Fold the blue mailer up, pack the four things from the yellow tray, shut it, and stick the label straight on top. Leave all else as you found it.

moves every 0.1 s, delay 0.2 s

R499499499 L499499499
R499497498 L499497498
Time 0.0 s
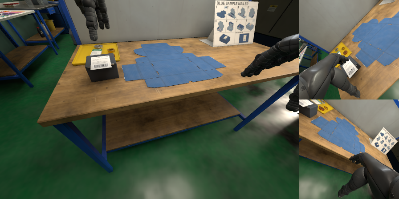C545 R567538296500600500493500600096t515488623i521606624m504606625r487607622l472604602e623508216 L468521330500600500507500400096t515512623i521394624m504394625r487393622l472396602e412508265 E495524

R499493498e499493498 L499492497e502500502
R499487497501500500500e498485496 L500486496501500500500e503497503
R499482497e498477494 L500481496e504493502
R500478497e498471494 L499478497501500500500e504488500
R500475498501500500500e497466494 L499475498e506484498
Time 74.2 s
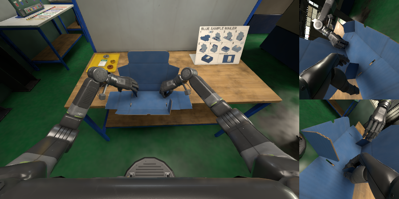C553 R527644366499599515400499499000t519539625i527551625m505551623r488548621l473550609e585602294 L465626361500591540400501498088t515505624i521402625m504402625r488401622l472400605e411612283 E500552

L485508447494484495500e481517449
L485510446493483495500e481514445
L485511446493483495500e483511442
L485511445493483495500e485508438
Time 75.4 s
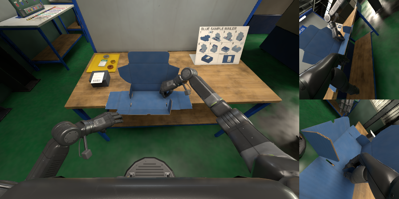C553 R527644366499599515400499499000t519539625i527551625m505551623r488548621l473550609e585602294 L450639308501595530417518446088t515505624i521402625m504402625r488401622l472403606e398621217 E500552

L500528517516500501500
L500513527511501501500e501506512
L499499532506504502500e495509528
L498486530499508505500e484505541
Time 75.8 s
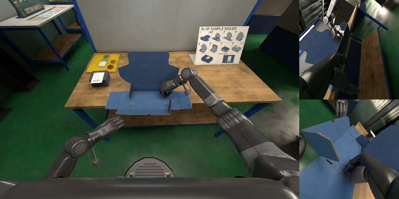C553 R527644366499599515400499499000t519539625i527551625m505551623r488548621l473550609e585602294 L449654312501585552418530452088t515505624i521402625m504402625r488401622l472403606e403619205 E500552

L496479523493512507500e474497548
L496476519490514508500
L497478517490516508500
L500480516491517508500l499497499
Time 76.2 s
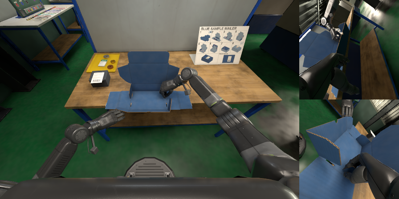C553 R527644366499599515400499499000t519539625i527551625m505551623r488548621l473550609e585602294 L448649322501586550411523461088t515505624i521402625m504402625r488401622l473403606e397621218 E500552

L501481516491517508500
L504480516491516507500l499497498
L507478517489515506500r499499500
L512477519487514505500l500499500
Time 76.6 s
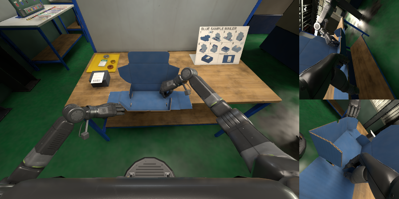C553 R527644366499599515400499499000t519539625i527551625m505551623r488548621l473550609e585602294 L447642328501592539402509481088t515505624i521402625m504402625r488402622l472401605e389615239 E500552

L516476522486513504500l500501501
L524479522485509502500r500499500
L532484520484504501500
L536496511484501501500m500497499r501500500
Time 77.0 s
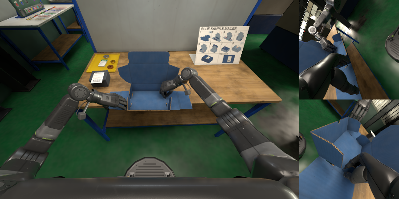C553 R527644366499599515400499499000t519539625i527551625m505550623r488548621l473550609e585602294 L451635334501597525400501496087t515505624i521402625m504403626r487401622l472400604e390611261 E500552

L536507501484500500500
L530517491486498500500i500497500m500499500
L522519488488496500500m500501500
L508503496493497500500i499497499
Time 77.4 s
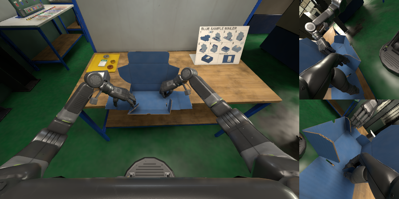C553 R527644366499599515400499499000t519539625i527551625m505551623r488548621l473550609e585602294 L463632337500600504400500500088t515505624i521404626m504401625r488401622l472401605e401610278 E500552

L497485506
L493480509
Li500499500
hold
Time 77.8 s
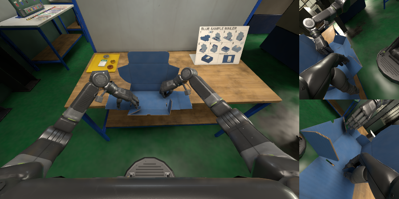C553 R527644366499599515400499499000t519539625i527551625m505551623r488548621l473550609e585602294 L467633336500600493400500497089t515505624i520401625m504402625r488401622l472401605e405611281 E500552

hold
Li501500500
hold
Li501501500
L501501501
Li501501501
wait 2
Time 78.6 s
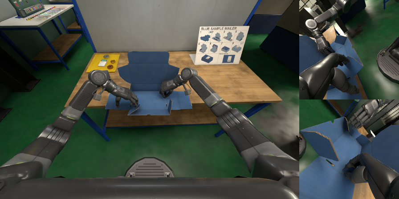C553 R527644366499599515400499499000t519539625i527551625m505551623r488548621l473550609e585602294 L466632336500600493400500497088t515505624i521401625m504402625r488401622l472401605e405610281 E500552

hold
L506487492506496499500
L513478484512493498500e493509483
L523483474514490498500i500500499
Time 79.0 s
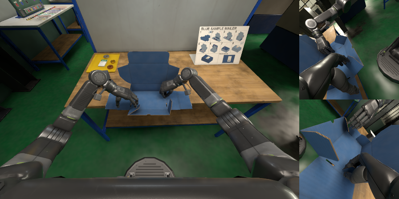C553 R527644366499599515400499499000t519539625i527551625m505551623r488548621l473550609e585602294 L466632336500600493400500497088t515505624i522402626m504402625r488401622l472401605e405610282 E500552

L531498468512488499500
L537510464510487499500
L540515462509486498500i499499500
L540517462509486498500e520529464
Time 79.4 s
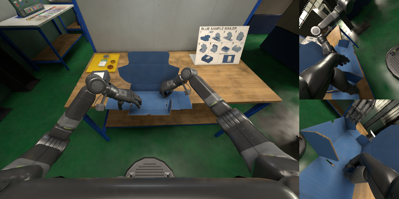C553 R527644366499599515400499499000t519539625i527551625m505551623r488548621l473550609e585602294 L474627329502600509401503485088t515505624i522402625m504402625r488401622l472401605e403615274 E500552

L540517462509486498500
L536519469511488498500
L532522477513491499500
L527526487516495500500
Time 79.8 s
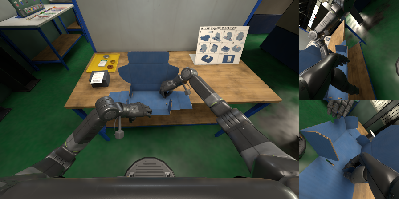C553 R527644366499599515400499499000t519539625i527551625m505551623r488548621l473550609e585602294 L487632316502598520405508470088t515505624i521401625m504402625r488401622l472401605e410625260 E500552

L523528494518497500500
L519530499519499500500
L517531501520500500500
L516528507520500500500
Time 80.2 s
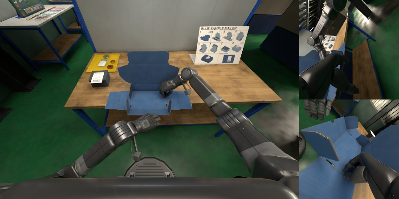C553 R527644366499599515400499499000t519539625i527551625m505551623r488548621l473550609e585602294 L500642308500592540409517462088t515505624i521401625m504402625r488401622l472401605e416632245 E500552

L515523512518500500500
L511512520513502501500
L506501523506503502500
L500489522497505504500
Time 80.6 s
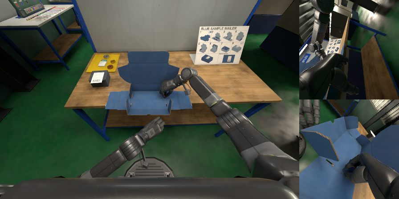C553 R527644366499599515400499499000t519539625i527551625m505551623r488548621l473550609e585602294 L506652311500578562409527467088t515505624i521401625m504402625r488401622l472401605e420633233 E500552

L497482516488506505500
L496477516483506505500
L497477519482505503500
L498480524482503501500l500499500
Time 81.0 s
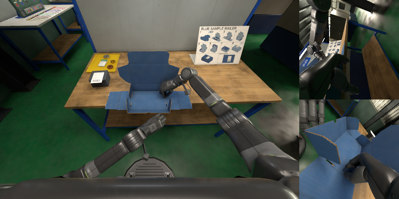C553 R527644366499599515400499499000t519539625i527551625m505551623r488549621l473550609e585602294 L508650318501579562407522472088t515505624i521401625m504402625r488401622l472401605e419632245 E500552

R501514496500499499500 L499483526483501500500
R501514494506499498500 L500489519488499500500l498499499
R502515492513499498500 L500495510494499500500l496498499
R502515491518499498500 Ll495497499
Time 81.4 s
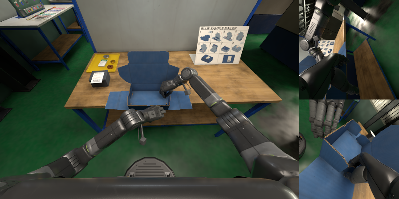C553 R527644366499599516400499499000t519539625i527551625m505551623r488548621l473550609e585602294 L507643325501591542405513473088t515505624i521401625m504402625r488401622l475402606e420628265 E500552

R502517490519499499500 Ll494497499
R502518490519499499500 Ll493497499
R503518491519499498500i493488495 Ll492496498
R503519491519499497500
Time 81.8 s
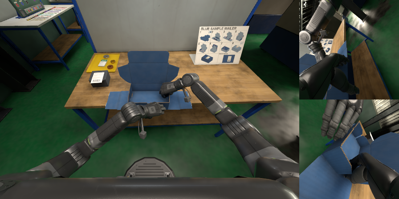C553 R527643366499593537400499499000t518538625i527550625m505550623r488548621l473550609e591607287 L507642327501593537405512473088t515505624i521401625m504402625r488401622l476403606e421627268 E500552

R503519492519499498500 Ll492496498
R501518493517499498500t504533484i498488494
R501517493514499498500
R501518494508500498500 Ll493495497
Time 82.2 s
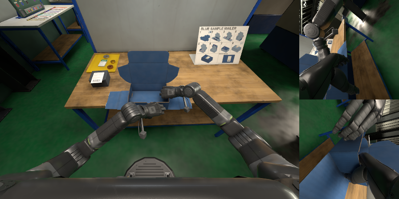C553 R527643364499580560400500499000t515537625i521549624m505550623r488549621l473550609e596612277 L507642327501593537404512473088t515505624i521401625m504402625r488401622l474404606e421627268 E500552

R502519493502500498500
Ll492494497
hold
Ll492493496
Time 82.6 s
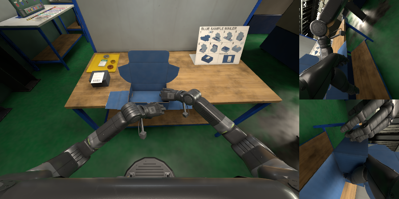C553 R527643364499569572400499500000t517535625i525547624m505549622r488548621l473550609e598614271 L507642327501593537404512473088t515505624i521401625m504402625r488401622l474403606e421627268 E500552

Le508505494
Ll492493496e520512483
Le532518474
Ll492493496e538518470
Ll491492495e541516470
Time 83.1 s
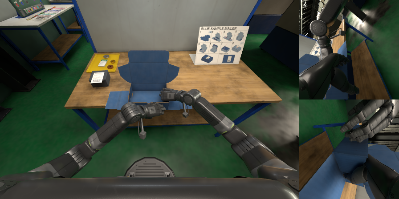C553 R527643364499569572400500500000t517535625i525547624m505549622r488548621l473550609e598614271 L507642327501593537404512473088t515505624i521401625m504402625r488401622l474402606e424628265 E500552

Le544512471
Ll491492495e545509473
Ll491492495
Le516501492
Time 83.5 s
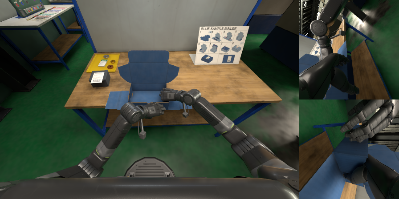C553 R527643364499569572400500500000t517535625i525547624m505549622r488548621l473550609e598614271 L507642327501593537404512473088t515505624i521401625m504402625r488401622l474402605e438635254 E500552

Ll491492495
hold
hold
L494498494501500499500t500497500i500503500m500504500r500503500l494501500e486501497
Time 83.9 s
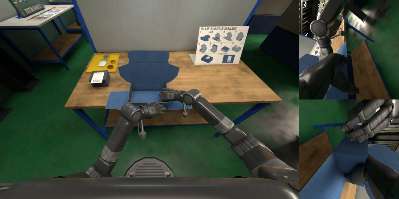C553 R527643364499569572400500500000t517535625i525547624m505549622r488548621l473550609e598614271 L507642327501593538404512473088t515505624i521401625m504402625r488401622l474401605e445636249 E500552

L485497486502501498500t500491500i500509500m500510500r500508500l497508504e466500494
L466497487503505497500t500488500i500512500m500513500r499511500l500512504e438495496
L451496494504508495500t500489500i500511500m500512500r499511500l503512503e427489496
L440494501505510495500t500489500i500512500m500512500r500512500l502511501e425483491
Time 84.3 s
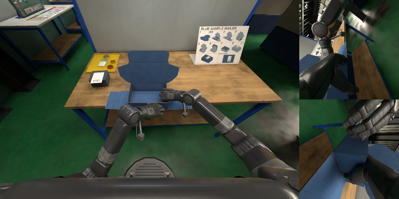C553 R526643364499569572400499500000t517535625i525547624m505549622r488548621l473550609e597614271 L504642324502592539404513474081t515501625i521405626m504406625r488404622l470404607e439636248 E500552

L440494502506510494500t500489500i500512500m500510500r500512500l501506500e433479485
L441493502506511494500t500491500i500505500m500505500r500505500l500504500e438474482
L441494502506511494500t500497500i500504500m500504500r500505500l500504500e443471481
L441493503506511495500t500497500e450470482
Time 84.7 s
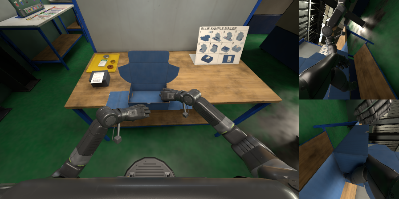C553 R527643364500569572400500500000t517535625i525547624m505549622r488548621l473550609e598614271 L485639323513589545403521487051t515487625i521421626m504421625r488419622l473418609e413630245 E500552

L442494503506510495500t500496499i500505499e460472482
L444494502507509494500t500499500i500501500e471478482
L448495502507508493500e482485483
Rt502535484i495491496 L459500502508504492500t500501500
